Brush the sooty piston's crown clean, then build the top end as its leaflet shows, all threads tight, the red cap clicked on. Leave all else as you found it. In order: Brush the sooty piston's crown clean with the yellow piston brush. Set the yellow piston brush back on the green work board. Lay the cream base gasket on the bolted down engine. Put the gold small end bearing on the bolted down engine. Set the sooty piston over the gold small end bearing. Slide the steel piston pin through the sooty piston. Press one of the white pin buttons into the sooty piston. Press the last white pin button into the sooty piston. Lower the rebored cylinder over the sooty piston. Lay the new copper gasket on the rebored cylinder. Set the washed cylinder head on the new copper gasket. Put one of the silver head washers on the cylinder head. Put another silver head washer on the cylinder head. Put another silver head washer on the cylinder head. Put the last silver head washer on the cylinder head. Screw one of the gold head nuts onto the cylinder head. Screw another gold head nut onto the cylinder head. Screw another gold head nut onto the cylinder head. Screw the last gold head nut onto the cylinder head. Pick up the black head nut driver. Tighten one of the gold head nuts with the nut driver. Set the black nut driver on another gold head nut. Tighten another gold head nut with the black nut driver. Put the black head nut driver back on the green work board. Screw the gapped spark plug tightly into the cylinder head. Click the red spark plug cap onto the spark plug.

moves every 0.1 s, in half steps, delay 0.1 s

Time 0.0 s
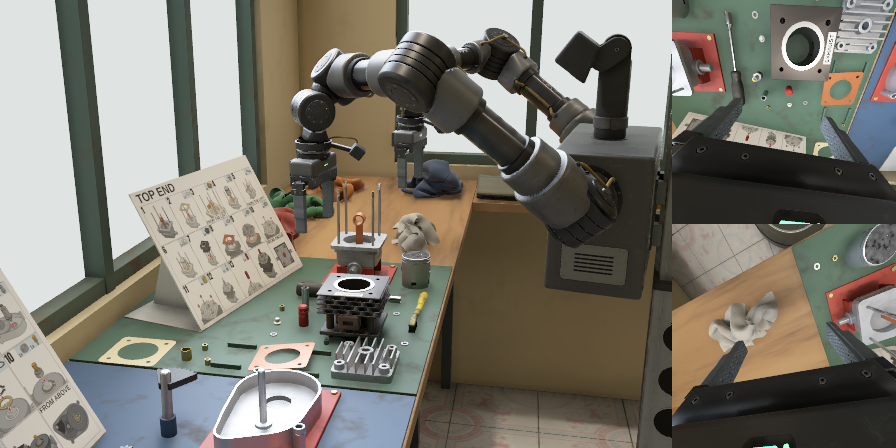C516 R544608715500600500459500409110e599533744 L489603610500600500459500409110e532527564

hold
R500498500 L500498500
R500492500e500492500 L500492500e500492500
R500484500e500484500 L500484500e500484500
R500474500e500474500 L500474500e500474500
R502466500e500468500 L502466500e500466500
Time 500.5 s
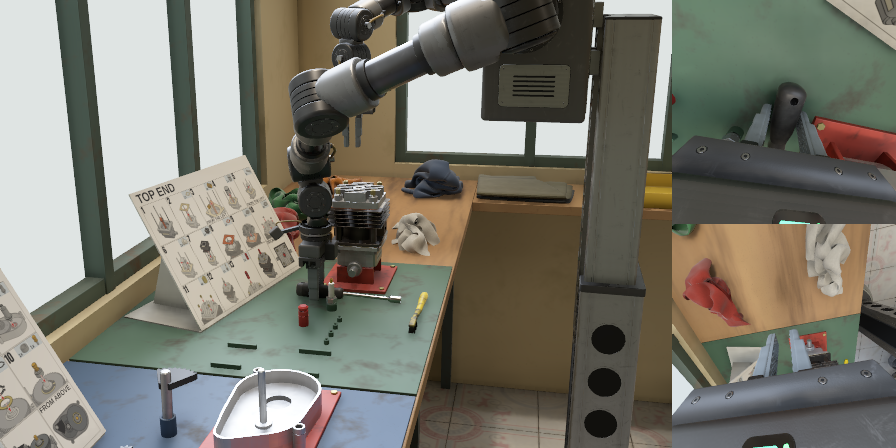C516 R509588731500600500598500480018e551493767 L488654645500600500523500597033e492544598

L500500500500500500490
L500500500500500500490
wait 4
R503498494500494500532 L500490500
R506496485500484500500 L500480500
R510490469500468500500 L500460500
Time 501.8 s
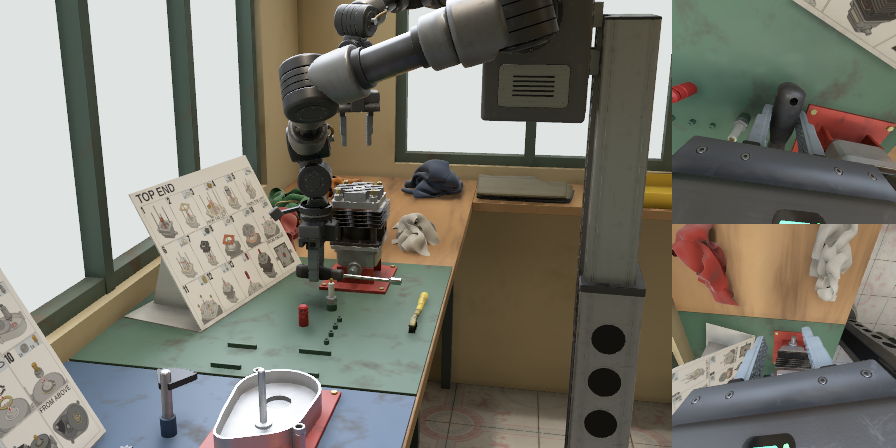C516 R512585722500600500599500515050e549491764 L488641645500600500523500597033e488537595

R528474413500410500500e461470457 L520388502518518498500
R529474411500410498500e455472450 L538402504535534496500
R529474409498410498500e456474447 L554420506547548497500
R527474410498410498500e456472443 L566438506556556501500
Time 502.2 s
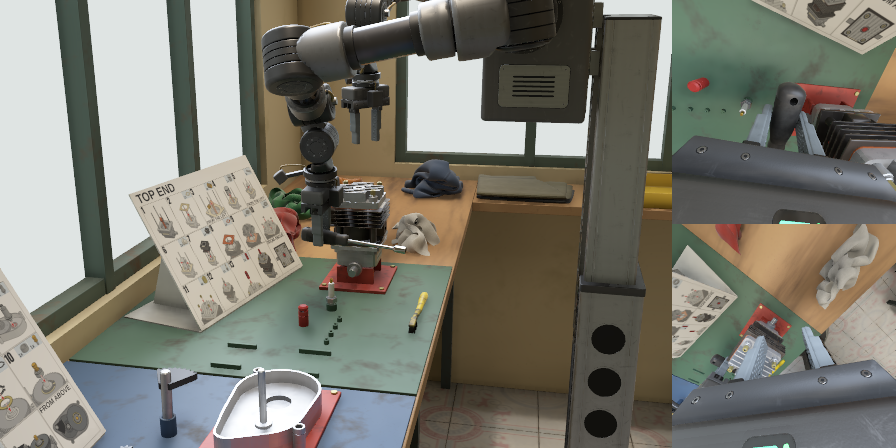C516 R518580706500600501575499566050e541486756 L493621646501599515537486592033e481524585

R524474412498410500500 L568444506560558505500
R526474412500410500500 L570446508562556507500
R526474412500408500500 L570444508565554514500
R528474413500410500500 L568444508566550518500e529552374
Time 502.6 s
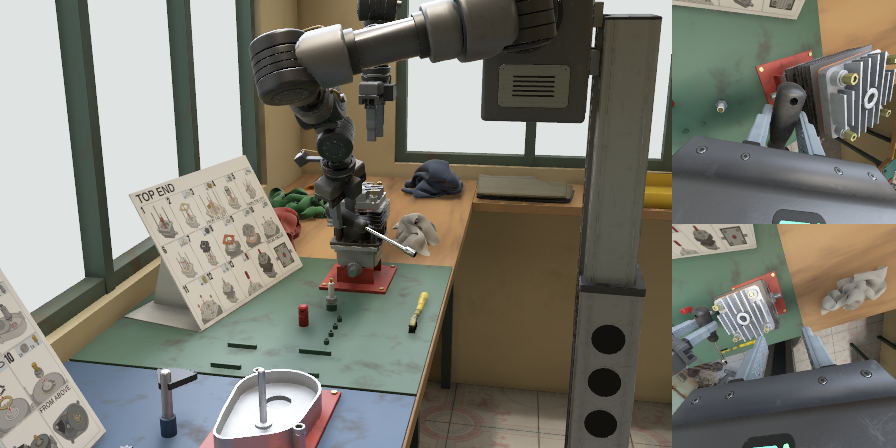C516 R522575689500600500524500597050e533481745 L505610647509587549567459561033e480524562

R528474413500410500500 L566444504566546524500e538558384
R529474411498410500500 L566442506567544528500e547564393
R526474412498410498500 L568440504569540532500e556572404
R526474414500410498500 L566440504568534534500e560574414
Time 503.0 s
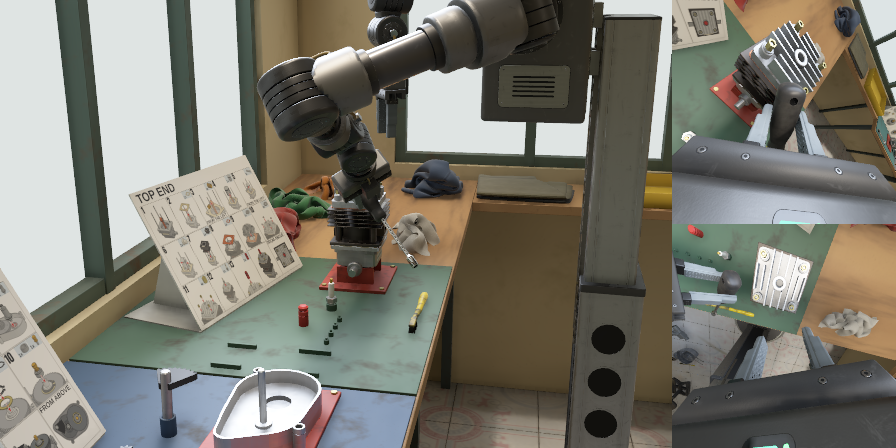C516 R528571673500600500466500594050e526476729 L518600648516562577587455519033e486534540

R526474414500410500500 L564440501570528536500e563572429
R528474415500412500500 L561442499568522538500
R526476416498414500500 L559444497566516538500
R523480426498426498500e495478423 L551452498556512535500
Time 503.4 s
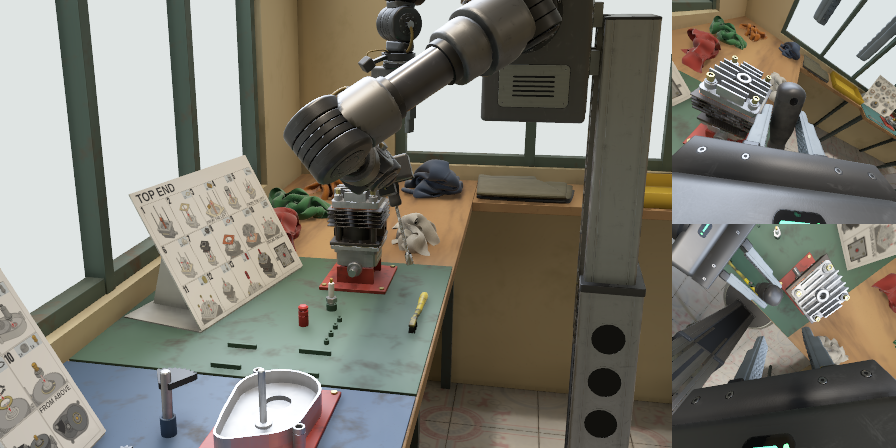C516 R533566656500600501420499560050e522471713 L529588648520529594596477487033e497547527

R519484440498438498500e499480437 L540462499545508527500
R513488461500458500500e501486456 L526474501530506518500
R509492477500472500500 L520484500519504510500
R503496490 L510492501509502505500
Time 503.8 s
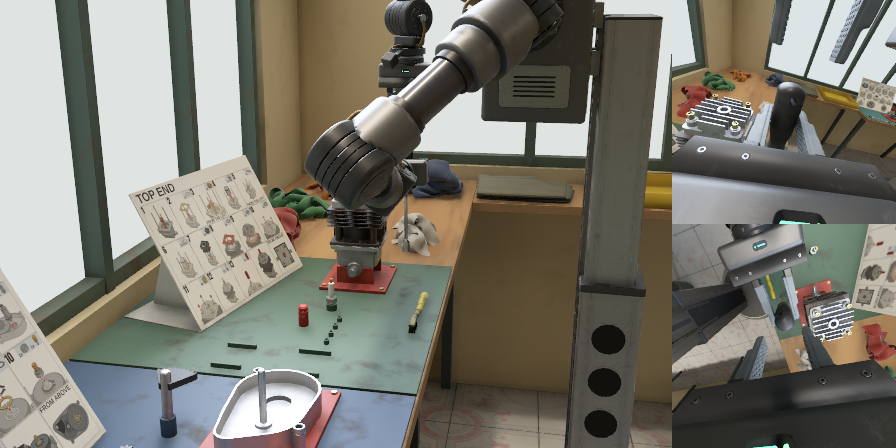C516 R536563646500600500403500526050e521468700 L536582648522506597598498478033e504556523

R500498496
hold
R500500500500500500500
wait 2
R500506500
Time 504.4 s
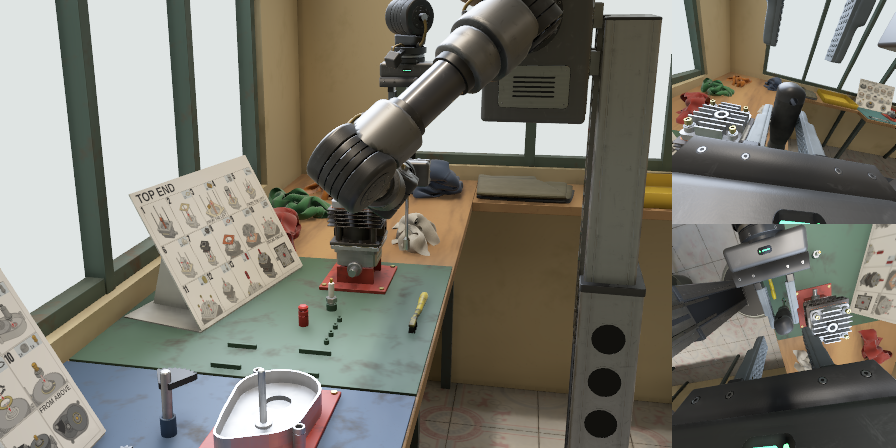C516 R536562645500600501403500523050e521468698 L537581648522504597597500478033e505557523

R502516500498500500500
R502528500498498500500
R502538500
R502542500
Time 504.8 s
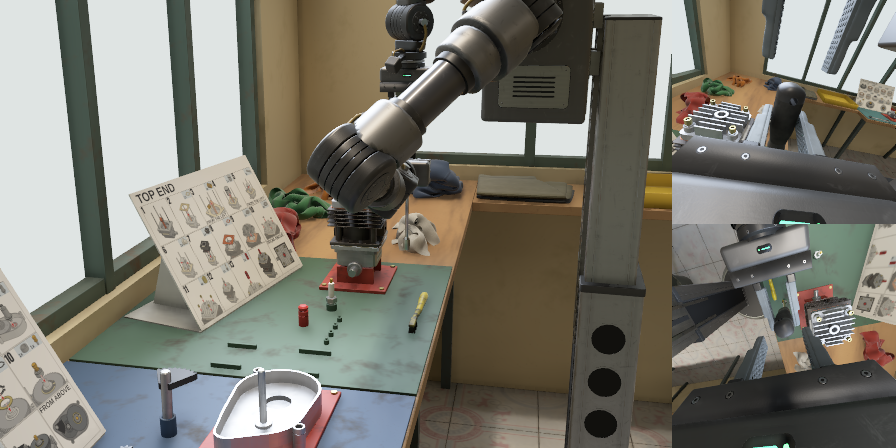C516 R536567645500600500402500522050e519472698 L537581648522504597597500478033e505557523

R502542500
R500540500
R500538500
R500532500
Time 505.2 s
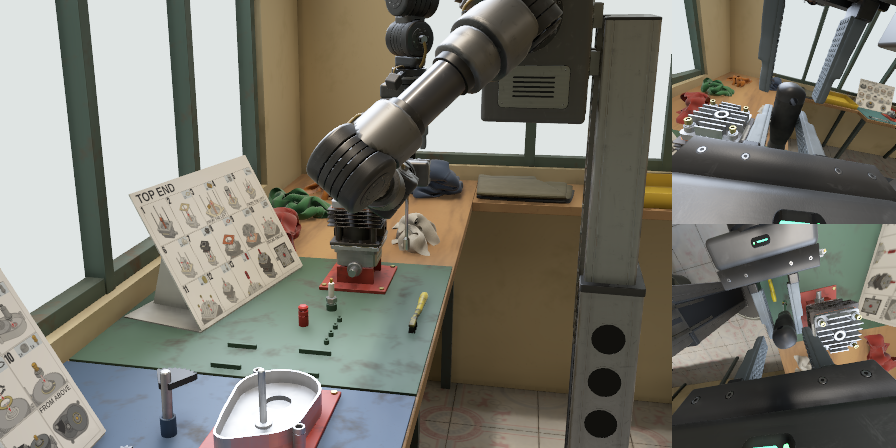C516 R536574645500600500402500522050e517477696 L537581648522504597597500478033e505557523

R502524500
hold
R500504500
R500500500
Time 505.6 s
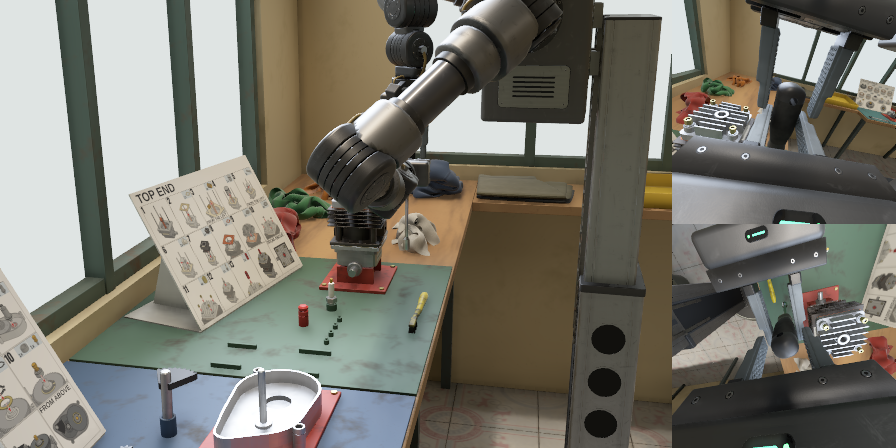C516 R537578645500600500402500522050e516481695 L537581648522504597597500478033e505557523

R500500500500500500460
R500500502500500500460
R500500500500500500460
R502500500500500500460
R502500500500500500467
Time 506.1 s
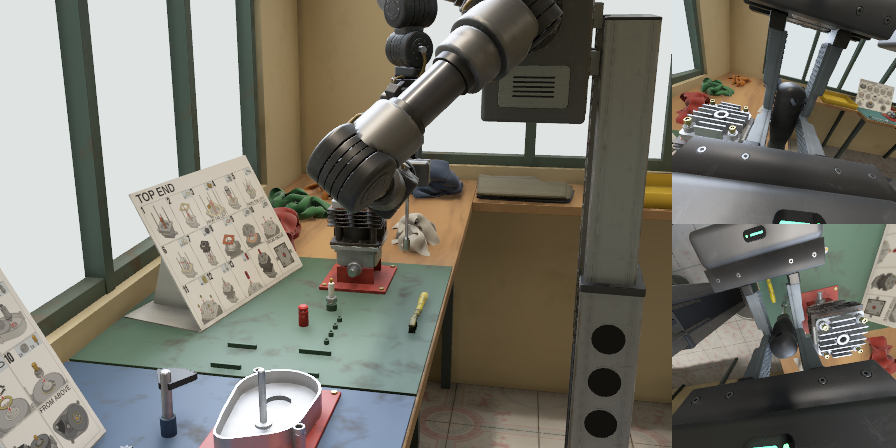C516 R536578645500600500402500522033e516482696 L537581648522504597597500478033e505557523

hold
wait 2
L500498500500500500519
hold
hold
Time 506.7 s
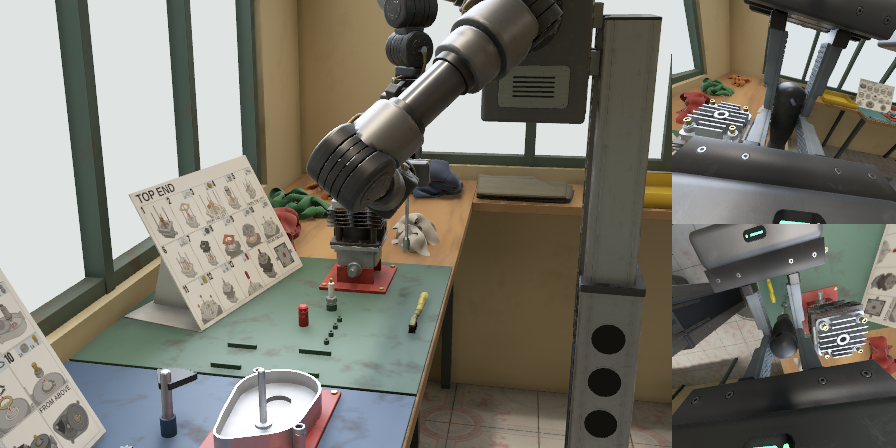C516 R537578645500600500402500522033e516482696 L537581648522504597597500478041e505557523

L500500500
hold
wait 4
R500494500 L499500490
R498488502500498500500 L496500479
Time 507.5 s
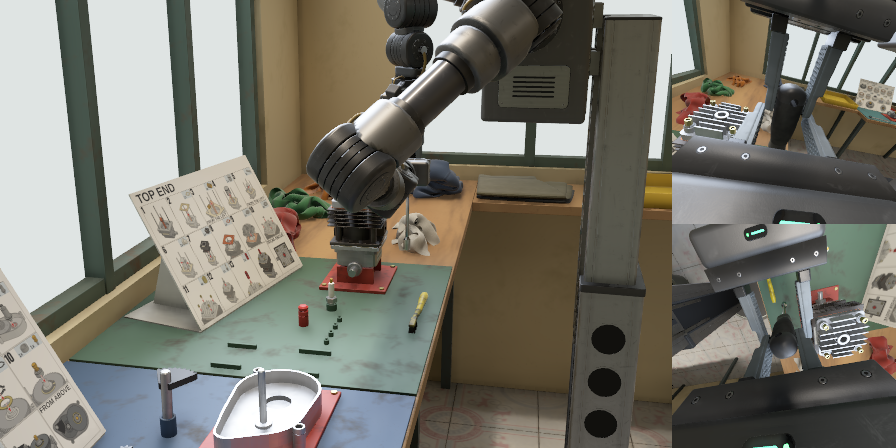C516 R537578645500600500402500522033e516482696 L537581648522504597597500478052e505557523

R493476505500492500500 L491500457
R487466507500484498500 L485500438
R480452512498478498500 L473502418490500503500
R474442515498472496500 L462506409477500505500e509414423
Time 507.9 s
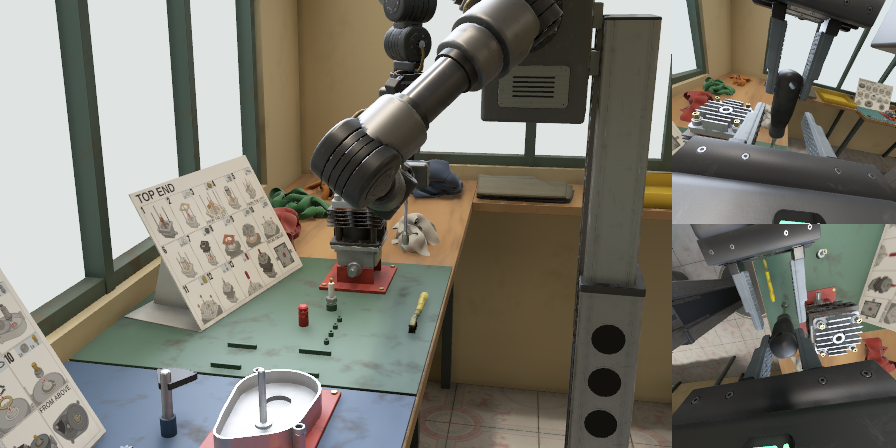C516 R535573646501600500401501515033e517477699 L535581639522504597597500478052e508550513

R470430519498466496500 L449512399461500509500
R465424522500462496500e532434540 L442518395452500513500
R463420522500460496500 L437520388446500514500
R461420524498458496500 L435520384444500514500
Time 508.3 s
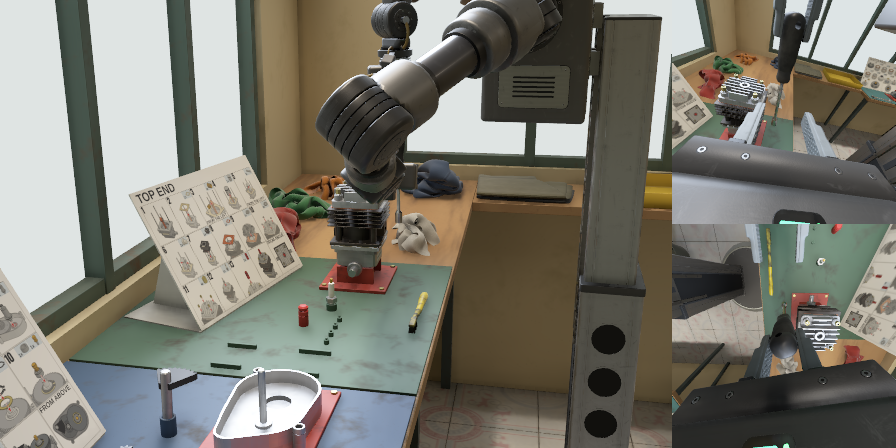C516 R530562649504600500400503496033e521469706 L527583623521525594598500478052e510535501

R457428525498452496500 L436520380444500512500
R452442531496448496500 L435520382444502512500
R452464531499448494500 L433520381444502512500
R454482529497452494500 L430518379442500513500e514446484
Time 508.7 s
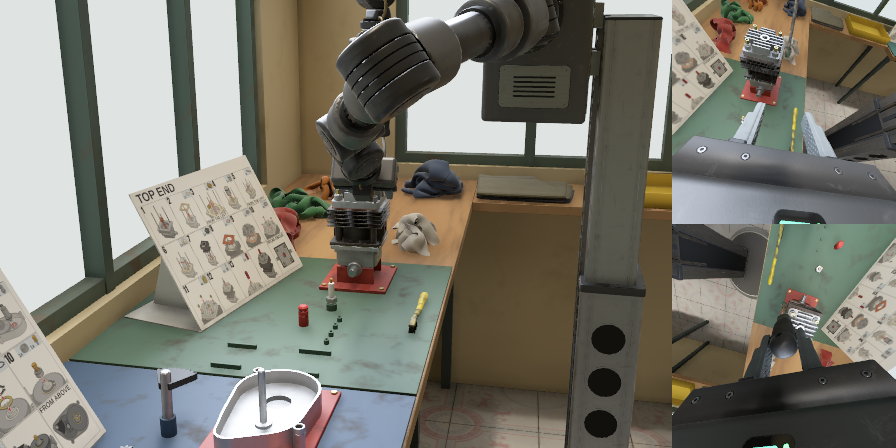C516 R521548654507600500407507463033e528459713 L514587598518561577597500478052e518515489

R461494524498460496500 L432518377442500513500e509452489
R470498519498468498500 L432516377442500513500e498462500
R483502510500478498500 L432514375442500513500e491466505
R493506505 L432512375442500513500
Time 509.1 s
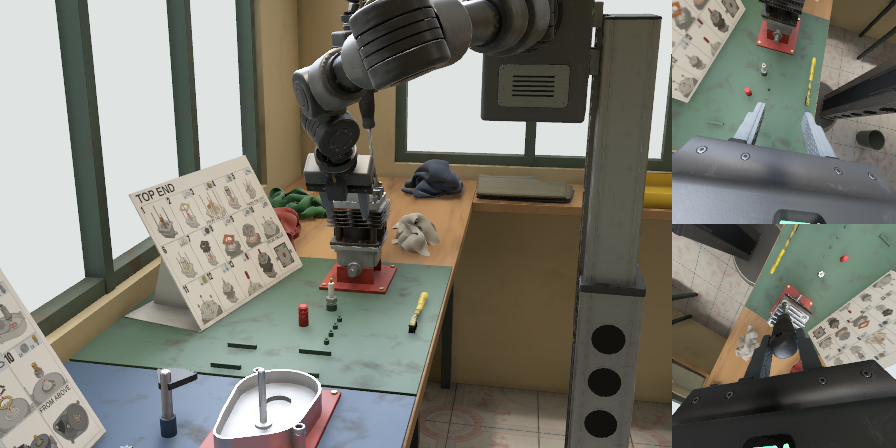C516 R514546659510600501420509441033e528458714 L501590575511585551598500478052e519508488

L432512375444502514500
L435512382446502512500
R500500500 L442508393450500510500
R500500500 L452506412459500509500
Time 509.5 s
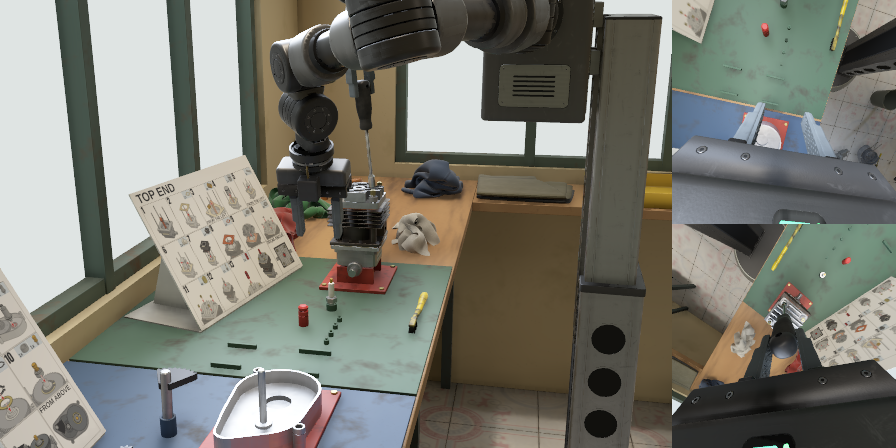C516 R513547659510599502422509439033e528459713 L489593552504598519597500478052e515505490

L465502438469500508500
L477502459479502506500
L488500480
hold
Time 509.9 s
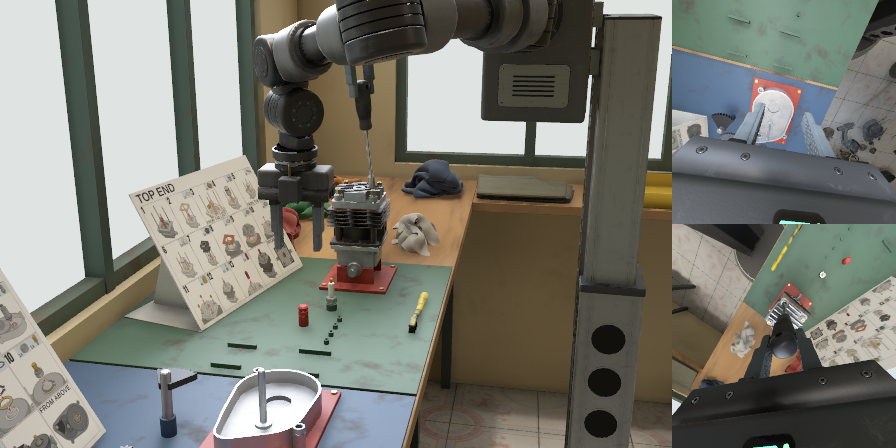C516 R513547659510599502421509439033e528459713 L483593541500600501597500477052e513504492

hold
hold
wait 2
L502500502
hold
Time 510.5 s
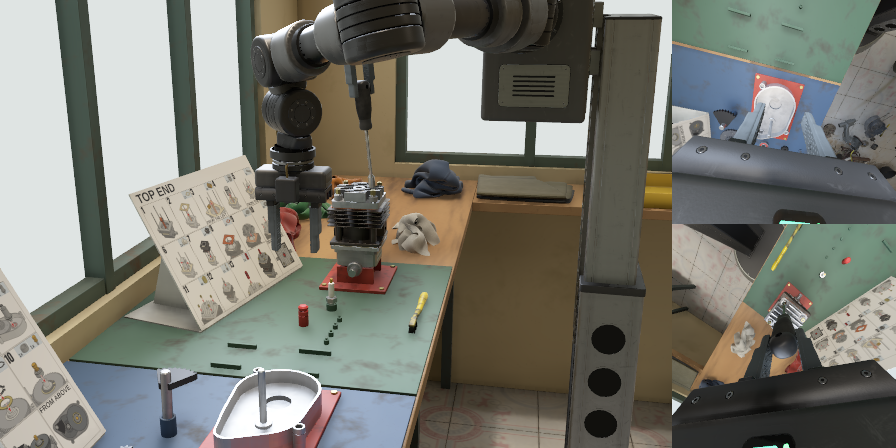C516 R513547659510599502421509439033e528459713 L483593540500600501597500477052e513504492

hold
L500500502
hold
hold
R500504500500496500500
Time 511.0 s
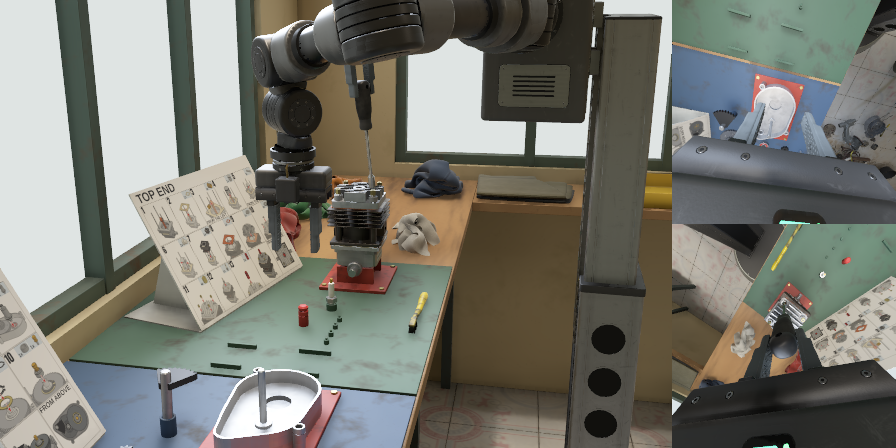C516 R513547659510599502421509439033e528459713 L483593541500600501597500477052e513504492

R500508500
R500508500502496500500
hold
hold
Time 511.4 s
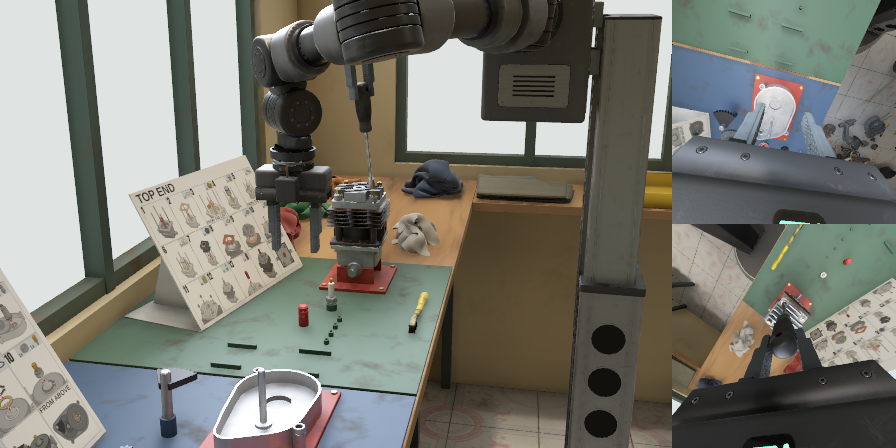C516 R513549659510599502423509437033e527459713 L483593541500600501597500477052e513504492

R500498500
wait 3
R500500500
R500502500
hold
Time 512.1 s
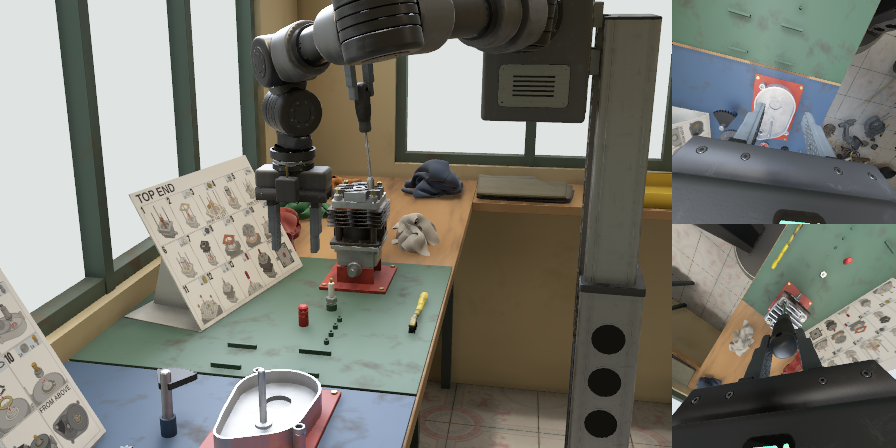C516 R513549659510599503423510437033e527459712 L483593541500600501597500477052e513504492

R502502500
hold
R502502500
R500502500
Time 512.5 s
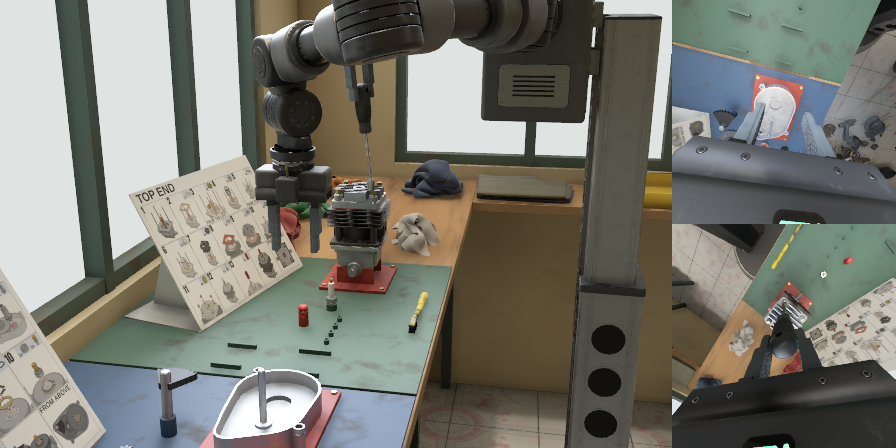C516 R513549659510599503423510437033e527460712 L483593541500600501597500477052e513504492

R500504500
R500504500
R500500500
hold
hold
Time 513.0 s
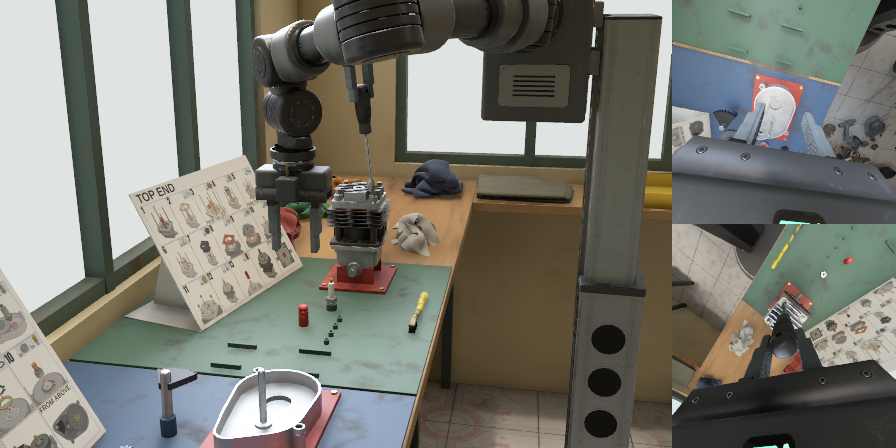C516 R513550659510599503423510437033e527460712 L483593541500600501597500477052e513504492

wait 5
R502500502
R504500502500502500500
R506500503
R506500501
R506500501500502498500
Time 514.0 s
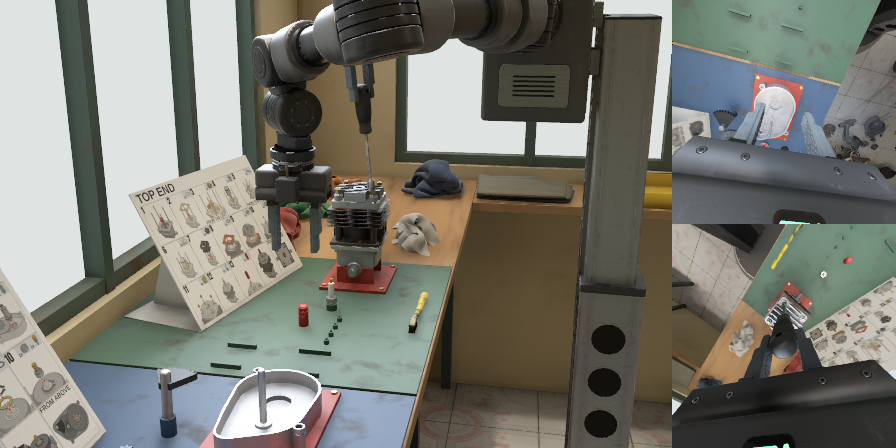C516 R513550659510599503422509438033e527460713 L483593541500600501597500477052e513504492

R504500500500504498500
R506500501
R506500501500504498500
R506500501502514498500
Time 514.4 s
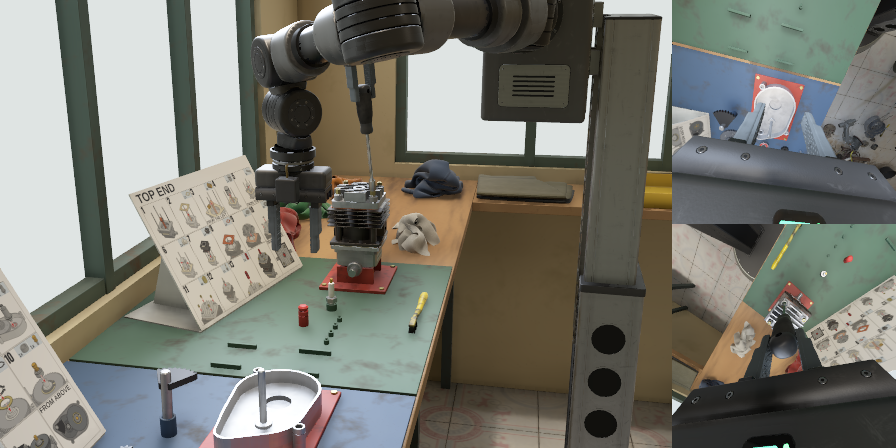C516 R514550659510599502421509439033e527460713 L483593541500600501597500477052e513504492

R504502502502522498500
R504502502502522498500
R502502502502516498500
R502502500502512496500
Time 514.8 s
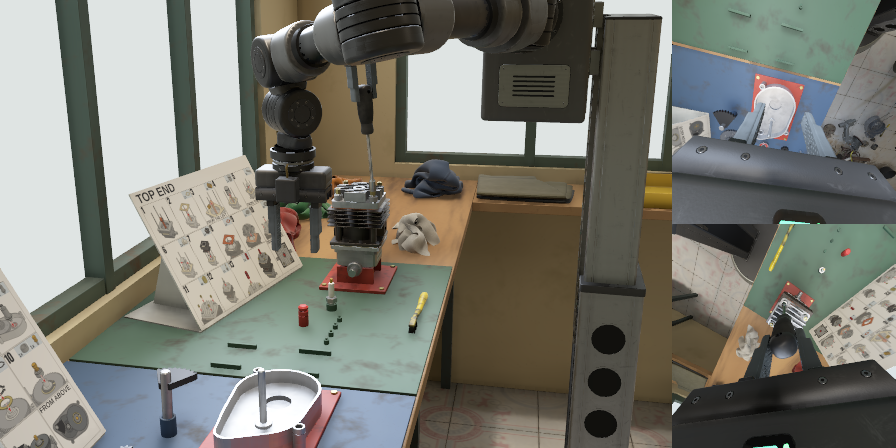C516 R514550659509600502415509448033e527461714 L483593541500600501597500477052e513504492

R500502500502510496500
R502502500502508498500
hold
hold
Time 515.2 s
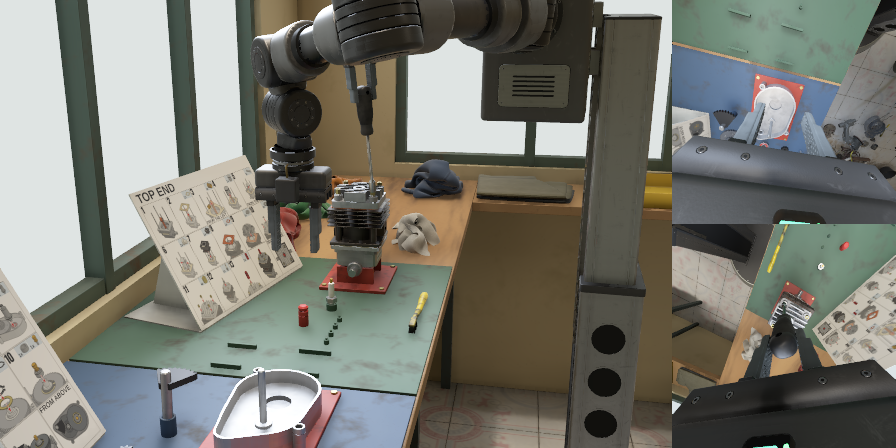C516 R514550659510599502411510455033e526461713 L483593541500600501597500477052e513504492

hold
hold
hold
R508498503500500502500
R516498504499500506500
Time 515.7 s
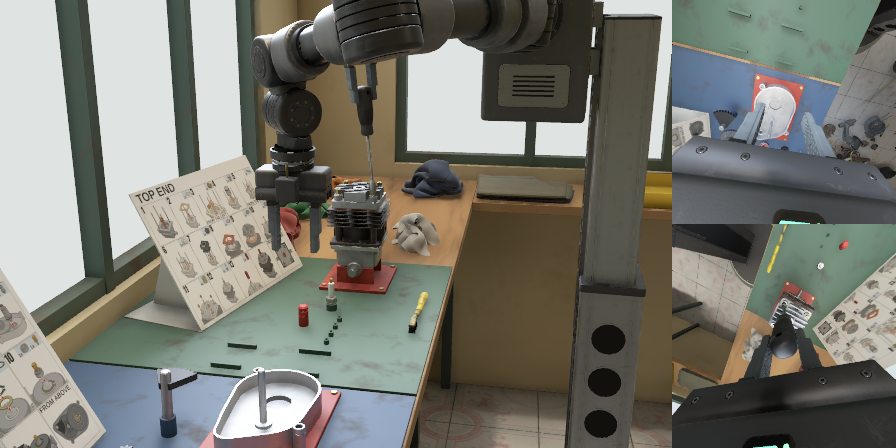C516 R515550659509600502411509455033e527461714 L483593541500600501597500477052e513504492

R522498505499500510500
R522498505499498510500
R516500502499500506500
R510502501502500502500
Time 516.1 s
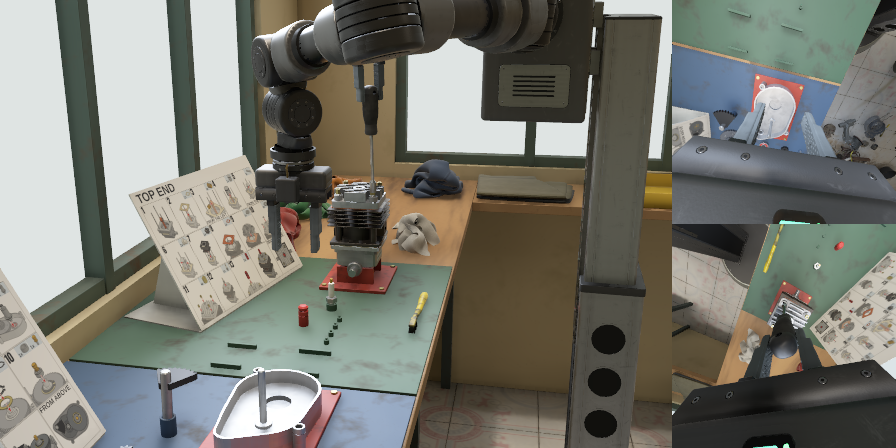C516 R518550660502600501411502454033e528460717 L483593541500600501597500477052e513504492

R506504501502500500500
hold
R504502502500500500500
hold
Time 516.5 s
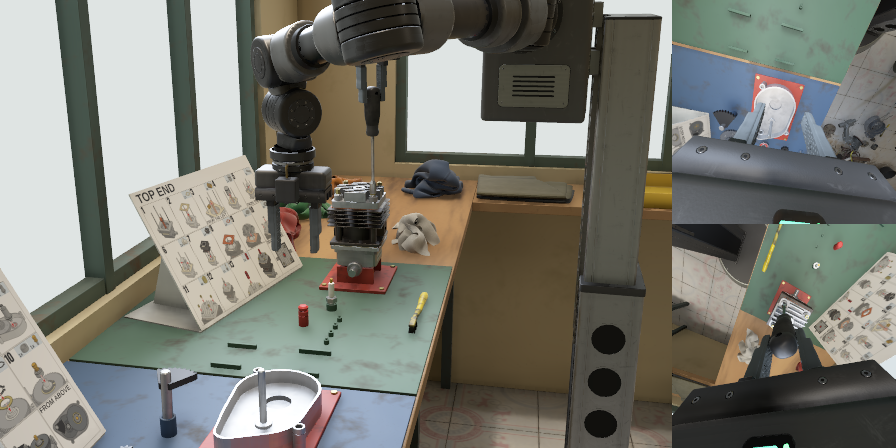C516 R518551660501600501411502454033e528460716 L483593541500600501597500477052e513504492

hold
hold
hold
R502500500502514498500
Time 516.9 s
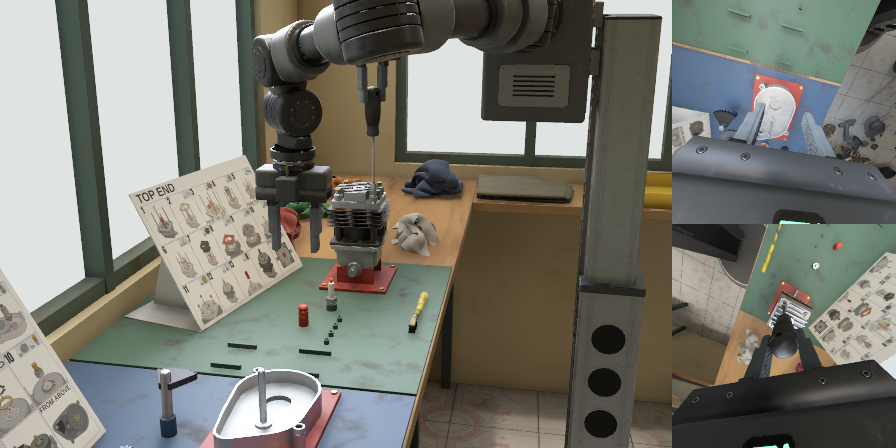C516 R519551660501600501411501454033e528461717 L483593541500600501597500477052e513504492

R502500500502528498500
R502500500502536500500
R502500502502536498500
R502500502502536498500
